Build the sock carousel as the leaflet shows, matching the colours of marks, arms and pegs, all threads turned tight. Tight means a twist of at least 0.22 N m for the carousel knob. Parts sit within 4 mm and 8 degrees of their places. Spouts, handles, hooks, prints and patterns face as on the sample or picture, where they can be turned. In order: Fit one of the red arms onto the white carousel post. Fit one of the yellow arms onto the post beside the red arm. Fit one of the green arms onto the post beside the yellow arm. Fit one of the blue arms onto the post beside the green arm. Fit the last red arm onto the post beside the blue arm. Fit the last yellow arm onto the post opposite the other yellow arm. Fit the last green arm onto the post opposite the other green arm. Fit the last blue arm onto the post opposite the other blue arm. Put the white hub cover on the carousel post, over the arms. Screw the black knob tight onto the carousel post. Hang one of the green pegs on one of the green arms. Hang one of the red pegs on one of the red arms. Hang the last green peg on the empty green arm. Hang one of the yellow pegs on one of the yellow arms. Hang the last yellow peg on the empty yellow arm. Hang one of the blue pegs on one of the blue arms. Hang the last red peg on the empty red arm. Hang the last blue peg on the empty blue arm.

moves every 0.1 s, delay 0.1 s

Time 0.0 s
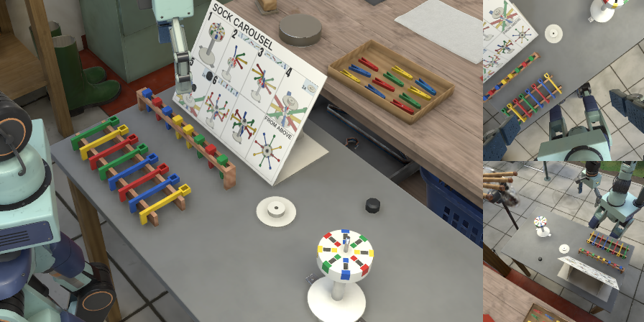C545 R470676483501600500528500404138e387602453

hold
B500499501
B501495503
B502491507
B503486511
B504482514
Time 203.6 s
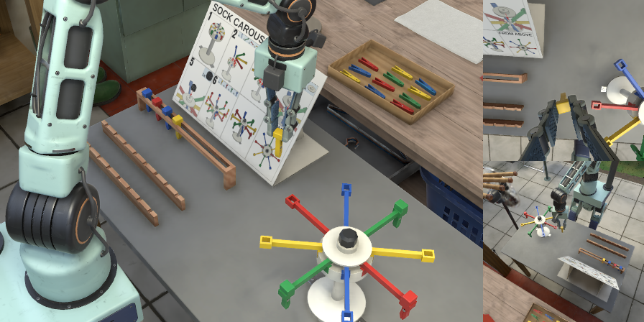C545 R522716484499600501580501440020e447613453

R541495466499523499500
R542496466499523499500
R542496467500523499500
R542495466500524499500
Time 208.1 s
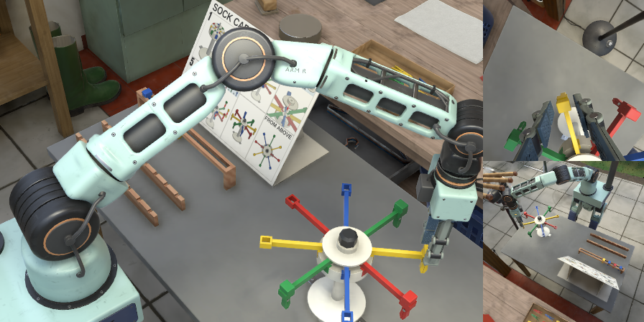C545 R584736434500600500490500400036e498647448

R487481513500499500500e486487510
R477487523500496500500e477483518
R468496532500492500500
R463502537499487500500
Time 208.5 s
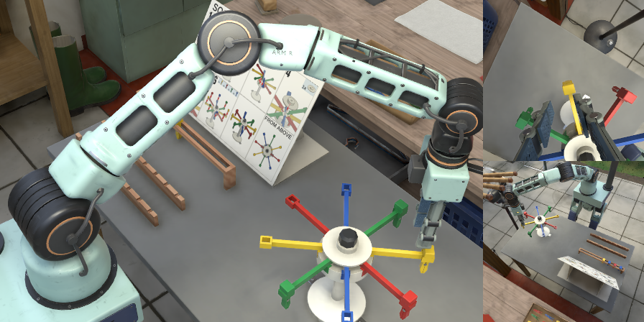C545 R576729441501600500495501400036e489639455

R461505538500482501500
R462507537500479501500
R463507537500477501500e471486513
R463506537500477501500
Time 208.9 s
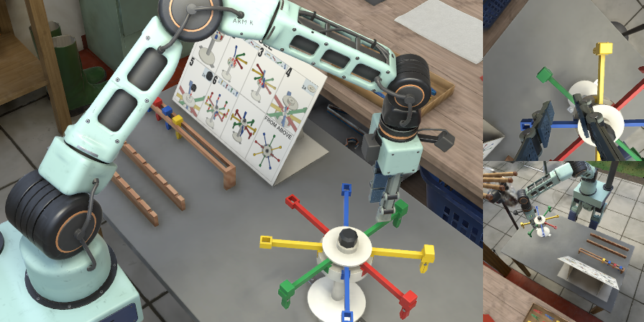C545 R559732458501600500523500403036e475631461

R462506538500476501500
R463506537500476500500
R462507538500476500500
R461507539500476501500
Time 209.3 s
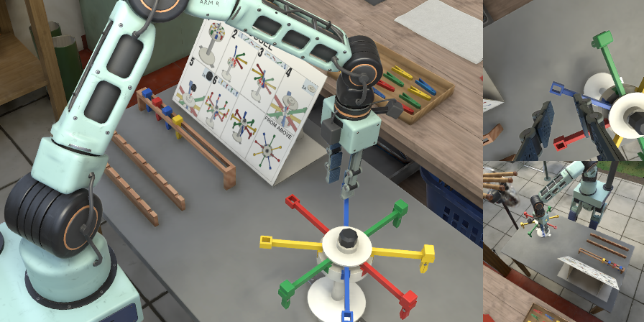C545 R542735474501600500557500418036e463625463

R463506537500477501500e479494506
R463506538500476501500e479495506
R462507538500476501500e481496505
R464506537500477500500e482497504
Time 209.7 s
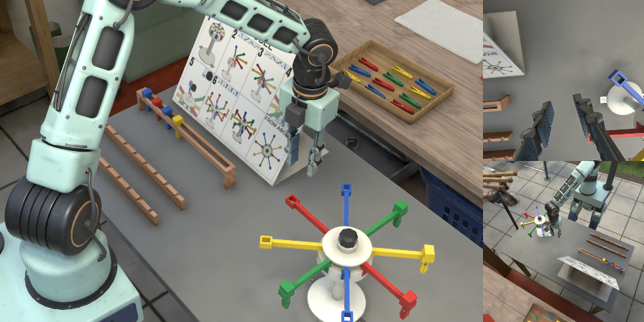C545 R525737491500600500582500443036e454622465

R462506537500476500500e483498504
R462506537500476501500e485500505
R463507537500477501500e487501507
R463507539501476501500e487503508
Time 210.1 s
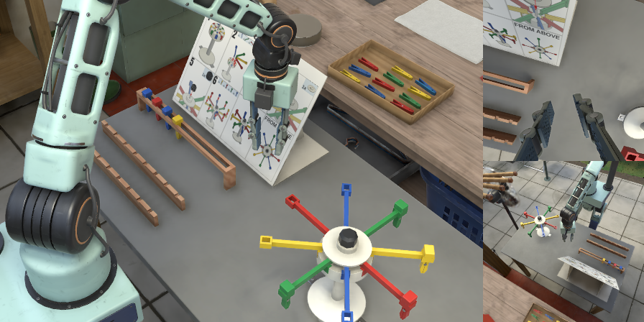C545 R508740508500600500597500477036e446622468

R463506537501476500500
R462506538500476500500
R463506538500477500500
R462508539500476501500
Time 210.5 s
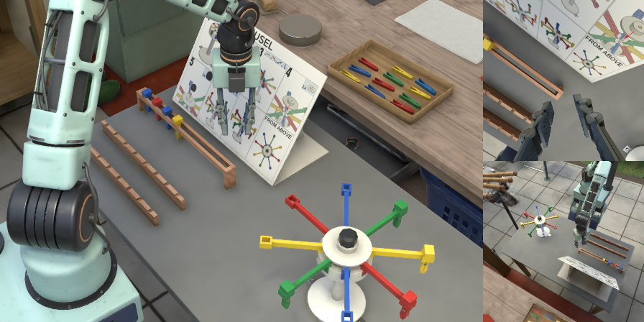C545 R492743524500600500599500513036e441625472

R463507537501476501500
R462507538501476501500
R463508537501478500500e487514516
R463513537500481500500
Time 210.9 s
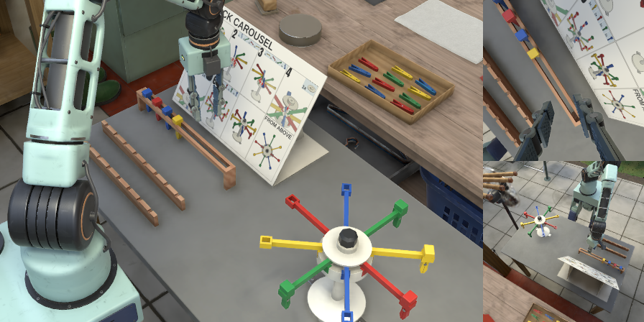C545 R475746541500600500588500548036e436630478

R465517535500486500500
R473524528501491500500
R482529519501495500500
R491525509
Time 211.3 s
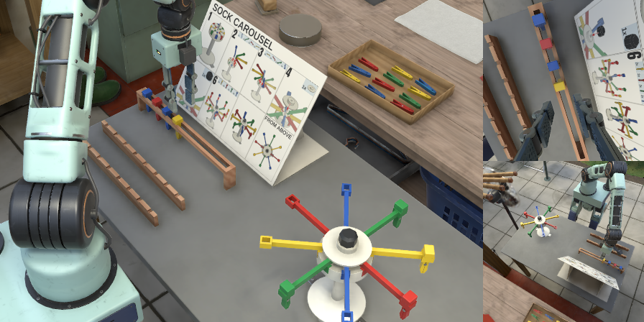C545 R461755554500600499577500563037e433640487

R498517503
R500508500
hold
hold
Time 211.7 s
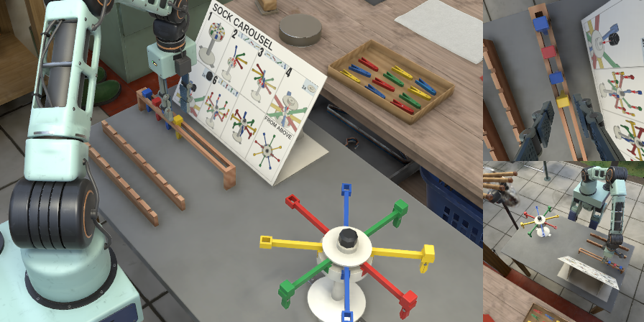C545 R460761556500600500577500564037e433642488

hold
hold
R500503500
R500506500
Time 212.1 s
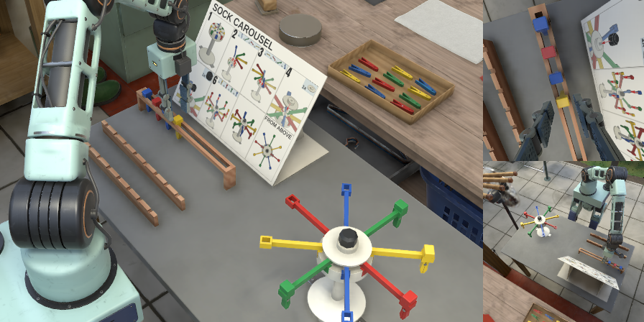C545 R460762556500600500577500564037e433642488

R500509500
R500510500
R500509499
R501507500
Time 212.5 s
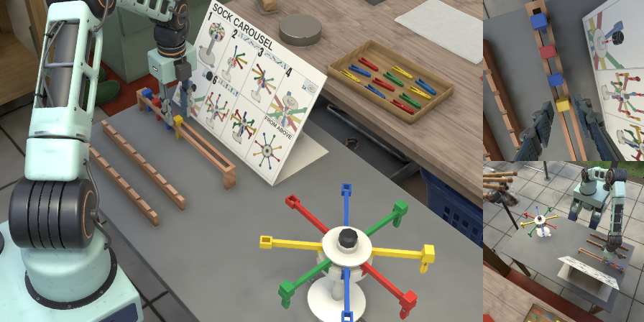C545 R460766556500600500577500564036e434644489

R501504500
R500501500
hold
hold
R500500500500500500464
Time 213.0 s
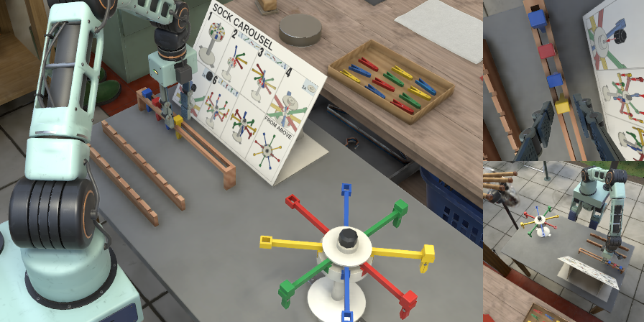C545 R460767556500600500577500564036e434645490

hold
hold
hold
hold
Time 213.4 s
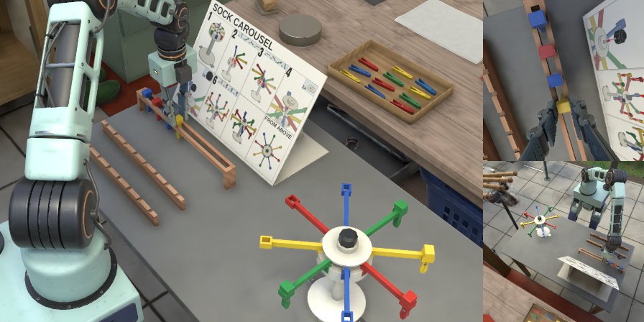C545 R460767556500600500577500564021e434645490

hold
hold
hold
R500494500
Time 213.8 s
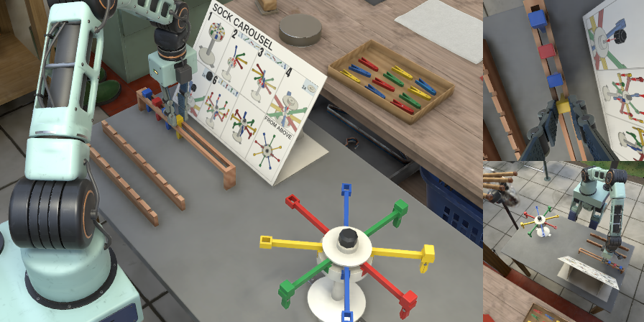C545 R460767556500600500577500564020e434645490

R500485500
R500472500
R500461500e494481488
R500451498500501500500e493478484
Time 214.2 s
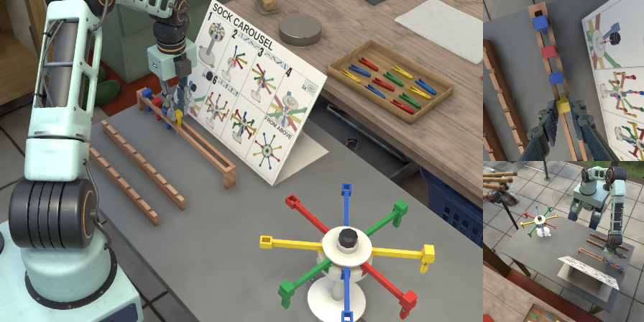C545 R460758556500600500577500564020e433639486

R500448496500504500500e494476481
R501449489499510500500
R503452481499517500500
R503458471500523500500
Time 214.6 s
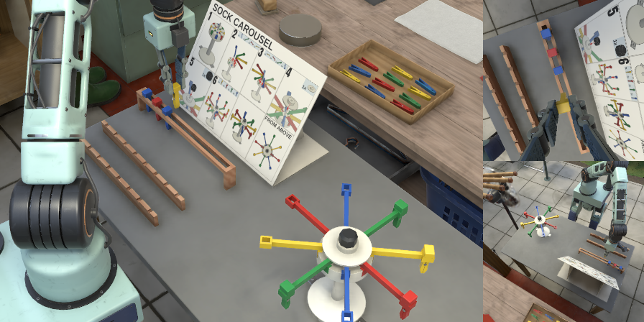C545 R460735552500600500584500555020e430627476

R504465462500527500500
R505475454499529500500
R507484449499530500500
R512491448499530500500
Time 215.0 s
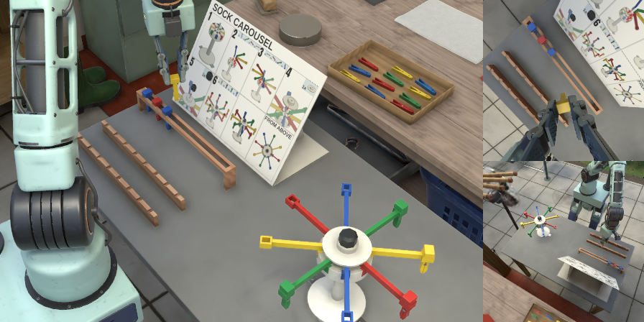C545 R462722534500600501599500517020e427614459

R517494450499529501500e499484470
R521495451499529501500
R522494452498529500500
R524494452498529499500
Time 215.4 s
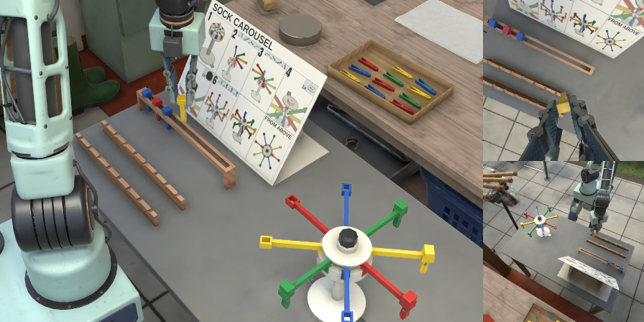C545 R470719512499600501596501472020e428607445

R525494453499529499500
R526494453499529500500
R527493453499529500500
R527494453499530500500
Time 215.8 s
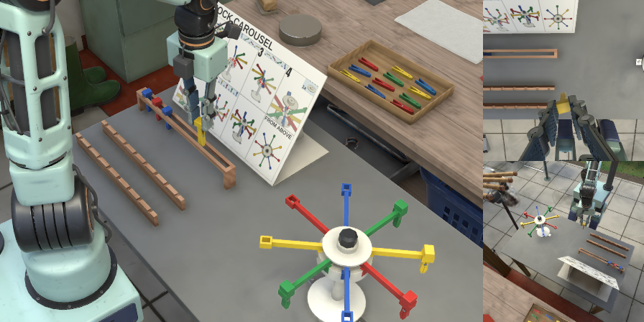C545 R482716491500600501575501433020e432603431

R527494453499530500500
R527494454499529500500
R528493454499529499500
R528493454499529499500
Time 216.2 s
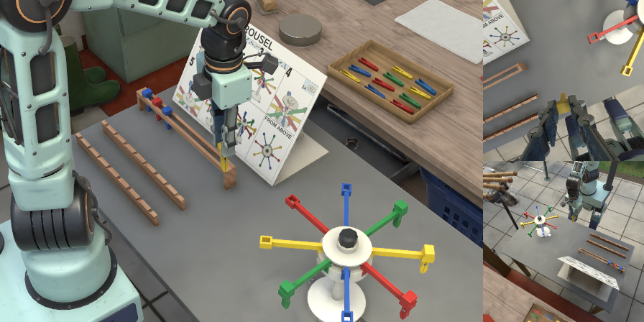C545 R494713471500600501538501407020e435602419

R527494455499528500500
R527494456499524500500
R526495457499518500500
R522500464499511499500
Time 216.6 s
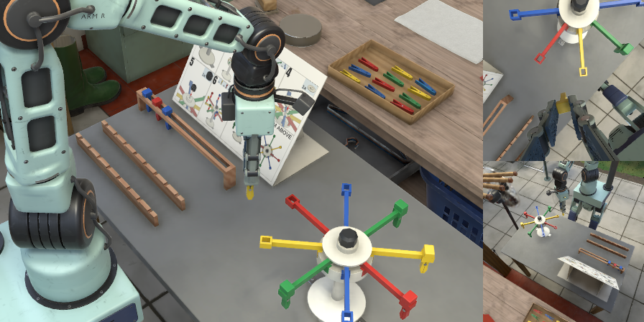C545 R506710451500600501499501400020e436601415

R517506472499506499500
R510511486e503501520
R504512495e502502521
R501507500
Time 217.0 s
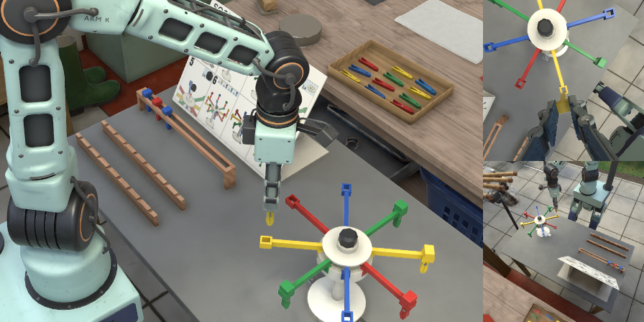C545 R512713441500600500491500400020e437602422

R500503500
hold
hold
R498503501
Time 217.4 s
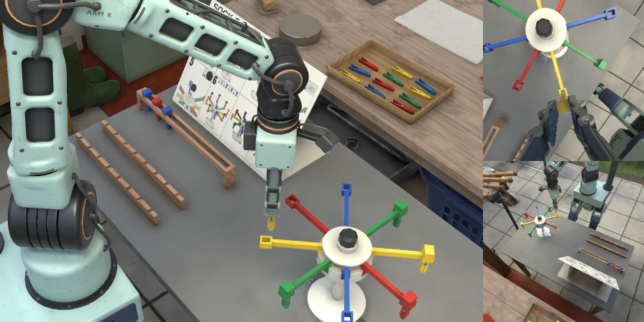C545 R513715441500600500491500400020e437602423

R497507501
R496510502
R496512502
R497514501
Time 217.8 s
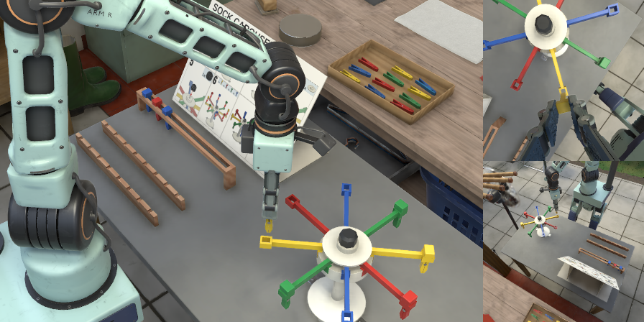C545 R511718441500600500491500400020e438602425

R499514501
R500514500
R500515499
R500518500
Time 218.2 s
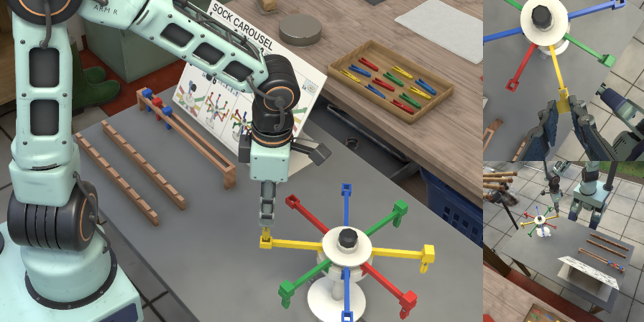C545 R511725441500600500491500400020e440604432

R500521500
R500522500
R500520500
R500515499
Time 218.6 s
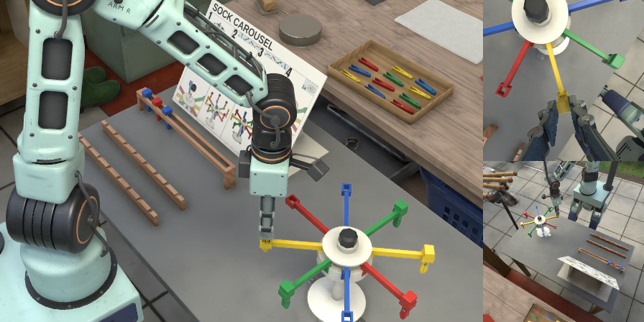C545 R511734441500600500491500400020e444607440

R500510499
R500504500
hold
hold
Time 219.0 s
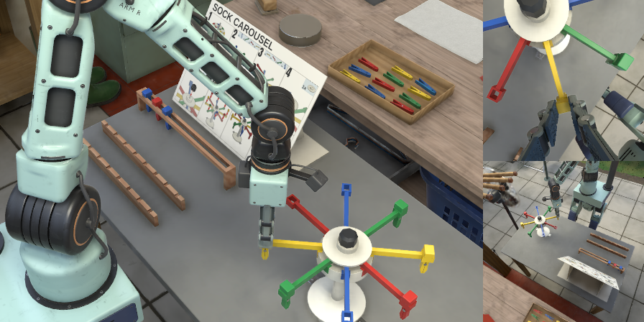C545 R511737441500600500491500400020e446608441

R500500500500501500516
hold
R500500500500500500500
hold
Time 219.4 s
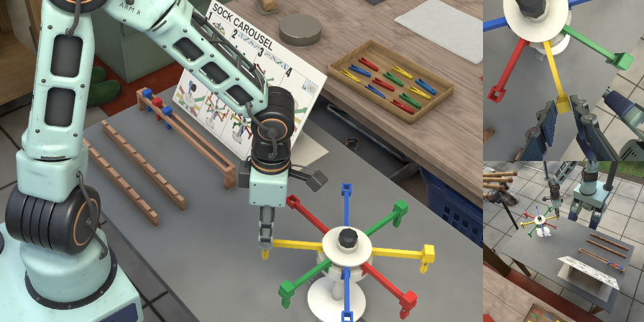C545 R511737441500600500490500400037e446608441

R500496500
R500491500
R498485504
R495482511500499500500
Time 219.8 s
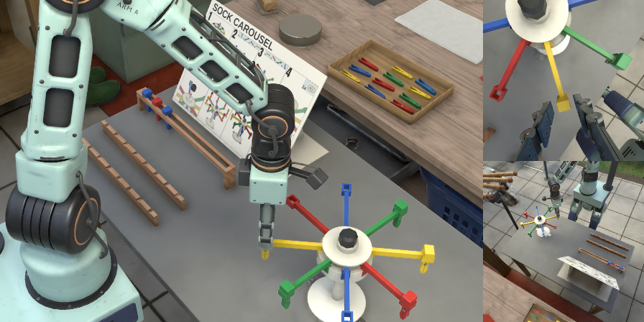C545 R511735441500600500491500400036e444606439

R490485522500496500500
R483494535500491500500e487498499
R480502544500485500500
R479506547500478501500
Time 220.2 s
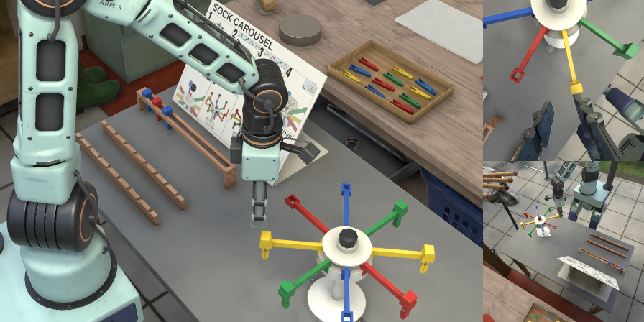C545 R505730454501600500501500400036e438605437

R479507546500474501500
R478508548501471500500
R477509548501470500500
R478508547501470500500
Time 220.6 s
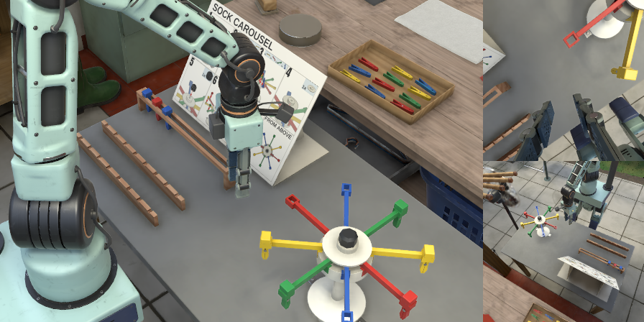C545 R495733474501600500540499408036e436607444

R479508548501470501500
R479508548501470501500e495510523
R478508548501470500500
R478508547501471500500
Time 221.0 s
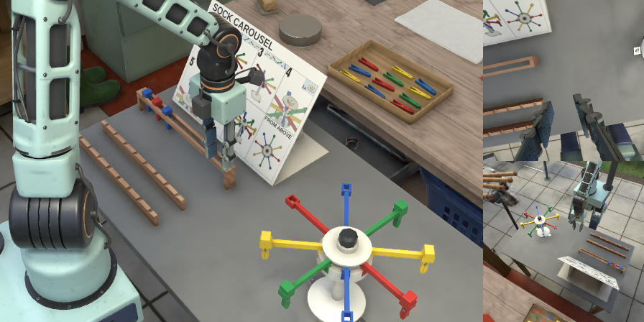C545 R485737496500600500577500436036e433611453

R479508547501471500500
R479508548501470501500
R479508547501471501500
R479508547501471500500
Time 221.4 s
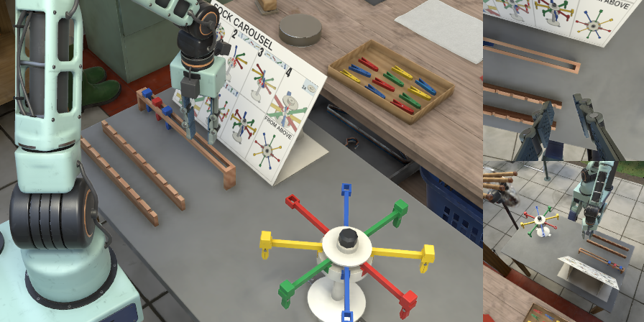C545 R475740517500600500597500477036e433617464

R479508547501471500500
R477508548501470500500e497520525
R478509548501470500500e497522526
R478510547501471500500
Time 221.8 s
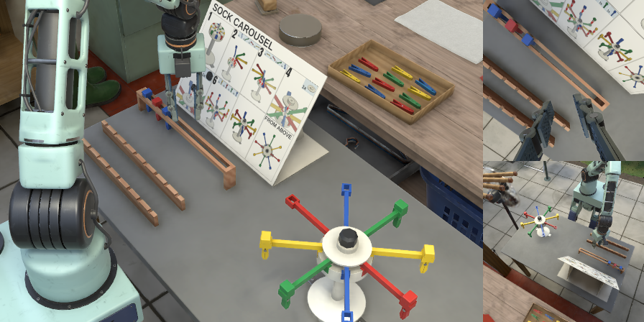C545 R465744538500600500598500522036e432626475

R480512546501473501500
R479516547500475501500
R482522540501481500500
R487529529501489500500
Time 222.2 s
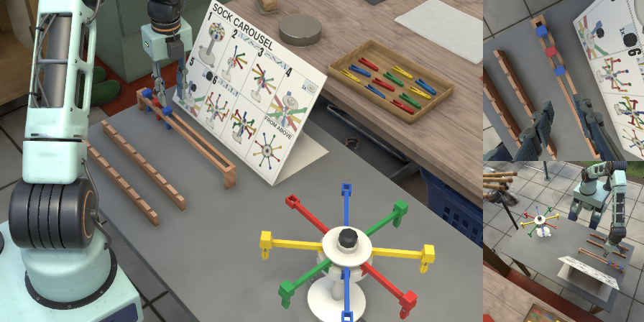C545 R455750558500600499582501558036e433640486

R493528517501495500500
R498521507
R500512501
hold
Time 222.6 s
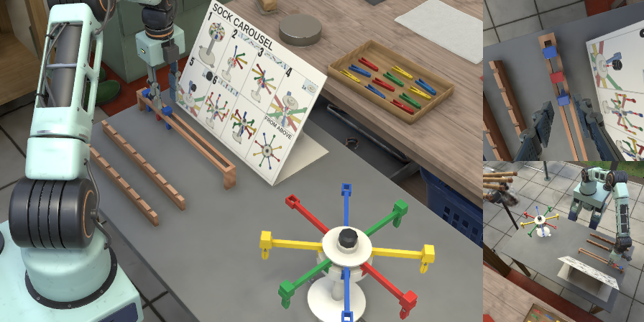C545 R453761564500600499577500564036e433647491

R500501500501500500500
hold
hold
R500503500
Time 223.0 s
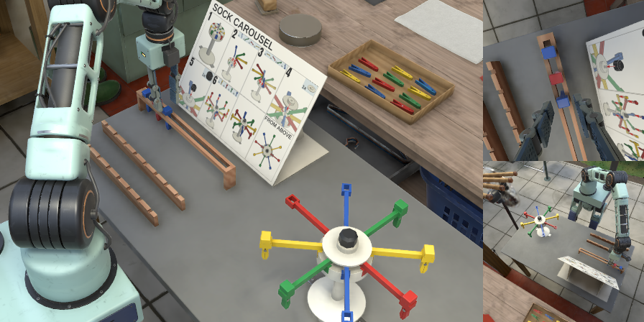C545 R453761564500600500577500564036e433647491

R500506500
R500509499
R500511499
R500510500
